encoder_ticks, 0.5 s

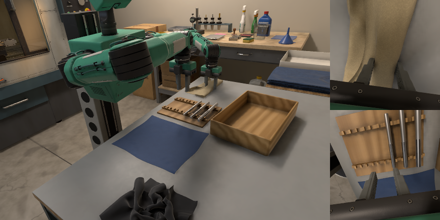R joints 106 18 -92 116 -76 87 16, 420 15 138, 0 0 -100, 99 -15 0, 34. L joints 81 75 -86 127 85 -87 -45, 440 357 16, 1 0 -100, 99 -11 1, 44. Torso joints 502. Base. Camera 799 -794 514, -45 76 -48, 87 48 -6
3251,2253,1005,3366,1189,3034,2225,34,2968,2906,1070,3490,3012,1056,1538,44,502,0,0,2048

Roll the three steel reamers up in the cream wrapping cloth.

3251,2253,1005,3366,1189,3034,2225,34,2967,2906,1069,3490,3011,1057,1538,34,502,0,0,2048
